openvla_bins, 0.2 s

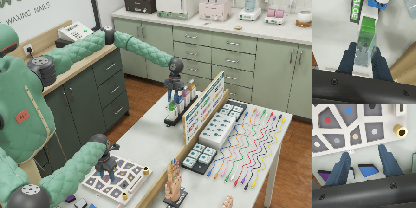R -230 344 1513, 8 82 57, 85 24 -47, 50. L 96 -22 1914, -10 95 30, 85 24 -48, 28. Base. Camera 1246, -9 -82 -57

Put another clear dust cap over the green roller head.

127 128 128 128 128 128 117 128 133 131 128 128 128 50 128 128 128
